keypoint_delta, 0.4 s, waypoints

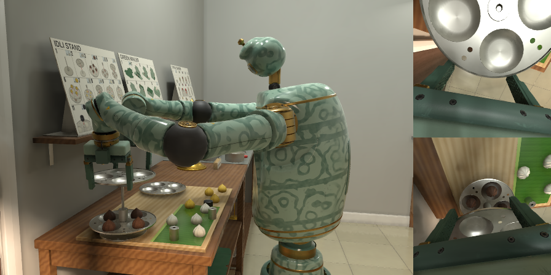R -241 260 1129, -2 99 -15, 100 1 -9, 96. L -259 261 940, 1 99 16, 100 0 -9, 96. Base. Camera 448, 0 14 99, 100 -1 0

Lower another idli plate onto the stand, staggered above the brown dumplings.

R503509497503498495494499496 L501508504497500501506500501 B500500500
